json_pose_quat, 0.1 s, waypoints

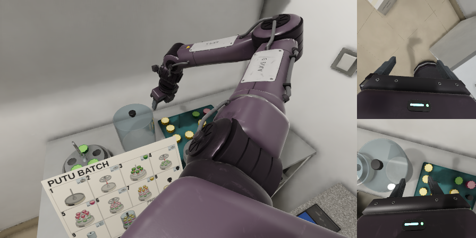R 414 -613 230, 38 -15 -92, -37 -93 -1, 60. L 557 263 84, 10 0 -99, 0 -100 0, 110. Base. Head -66 45. Camera 88 -77 748, 28 -65 -70, -92 -40 0
{"right": {"position": [0.414, -0.613, 0.230], "rotation": [0.037, 0.961, -0.187, 0.203], "gripper": 0.060}, "left": {"position": [0.557, 0.263, 0.084], "rotation": [0.000, -0.999, 0.000, -0.052], "gripper": 0.110}, "base": [0.000, 0.000, 0.000], "head": [-1.157, 0.779]}

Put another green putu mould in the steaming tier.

{"right": {"position": [0.375, -0.674, 0.210], "rotation": [0.061, 0.935, -0.281, 0.206]}, "left": {"position": [0.556, 0.263, 0.084], "rotation": [-0.002, -0.999, 0.000, -0.049]}, "head": [-1.144, 0.782]}
